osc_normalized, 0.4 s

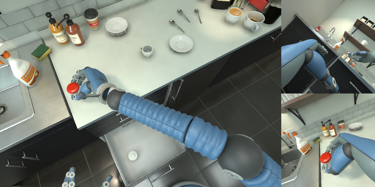R 1024 75 999, 47 61 -64, 80 -60 0, 54, tips 27 33 198, 41 114 200, 11 112 199, -19 69 90. L 682 273 813, 64 -76 -9, -75 -61 -24, 154, tips 26 17 196, 37 -167 198, 7 -168 200, -22 -169 194. Camera 517 62 1714, 35 -27 -90, -64 -77 -2

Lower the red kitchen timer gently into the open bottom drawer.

[-0.534, -0.023, 0.002, 0.005, -0.007, 0.287, 0.49, 0.000, 0.000, 0.000, 0.000, 0.000, 0.000, 0.000, 0.000, 0.000, 0.000, 0.000, 0.000, 0.000, 0.001, 0.000, 0.000, 0.000, 0.000, -1.00, 0.000, 0.000, 0.000, 0.000, 0.000, 0.000, 0.000, 0.000, 0.000, 0.000, 0.000, 0.000]
